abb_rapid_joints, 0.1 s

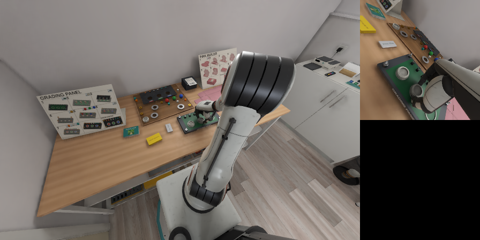R joints 46 12 129 54 42 -130, 465 -243 44, 3 -7 -100, 95 32 1, 24, tips 23 34 177, 21 97 178, 9 63 92, -14 60 82, -31 59 74. Torso joints 471. Base. Camera 10 125 732, 58 -25 -78, -40 -92 0
MoveAbsJ [46.1,11.9,129.1,53.5,41.5,-130.2], vmax, fine, tool0;
g_MoveTo 24.3;
Set_thumb [22.6,34.3,176.8];
Set_index [20.7,97.1,178.3];
Set_middle [9.4,62.8,91.6];
Set_ring [-14.1,60.1,81.5];
Set_little [-30.9,58.9,74.0];
Set_torso [470.8];
Set_base [0.0,0.0,0.0];

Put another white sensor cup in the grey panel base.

MoveAbsJ [46.7,13.3,127.4,50.7,44.0,-128.1], vmax, fine, tool0;
g_MoveTo 9.7;
Set_thumb [23.3,41.0,175.7];
Set_index [21.5,90.6,177.2];
Set_middle [9.4,63.4,91.3];
Set_ring [-14.6,60.6,80.8];
Set_little [-30.3,59.0,73.7];
